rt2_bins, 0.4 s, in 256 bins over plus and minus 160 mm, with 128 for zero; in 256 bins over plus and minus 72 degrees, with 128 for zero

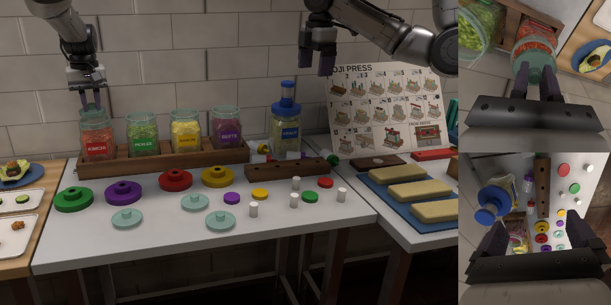R 161 -61 299, 0 0 -100, -98 17 1, 94. L 427 480 200, 0 0 -100, 9 100 0, 21. Base. Camera -581 598 515, 79 -43 -44, -47 -88 0

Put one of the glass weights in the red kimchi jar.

0 128 128 128 128 128 128 0 129 128 126 128 128 128 212 128 128 128
